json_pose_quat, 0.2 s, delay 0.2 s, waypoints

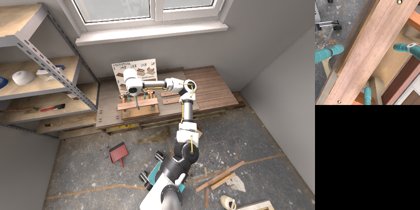R 557 -300 200, 1 1 -100, 77 -64 0, 113, tips 0 -59 199, 56 32 200, -56 33 199. Base. Head -50 60. Camera 143 -60 948, 32 -38 -87, -77 -64 0
{"arm": {"position": [0.557, -0.300, 0.200], "rotation": [0.001, -0.904, -0.427, -0.006], "gripper": 0.113, "thumb": [0.000, -0.059, 0.199], "index": [0.056, 0.032, 0.200], "middle": [-0.056, 0.033, 0.199]}, "base": [0.000, 0.000, 0.000], "head": [-0.872, 1.047]}

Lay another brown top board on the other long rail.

{"arm": {"position": [0.519, -0.368, 0.239], "rotation": [0.004, -0.904, -0.426, -0.001], "gripper": 0.115, "thumb": [0.000, -0.064, 0.199], "index": [0.057, 0.033, 0.200], "middle": [-0.056, 0.032, 0.199]}}
